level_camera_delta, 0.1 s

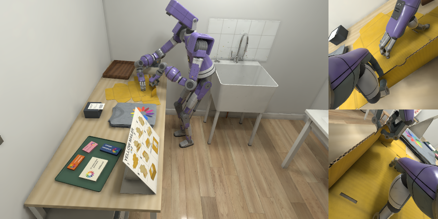R -185 999 1700, -3 100 1, 28 2 -96, 96, tips 15 -36 106, 19 130 106, -1 136 105, -13 131 104. L -69 945 1611, 13 99 3, 96 -13 24, 0, tips 18 -34 106, 20 -49 104, 6 -45 63, -11 -43 56. Base. Camera 1796, 2 60 80, 100 -3 0

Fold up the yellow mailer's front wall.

R503514503509499500500t500500500i502497502m502488509r501500500 L487508497502500493500t502482491i502507496m500500500r500500500
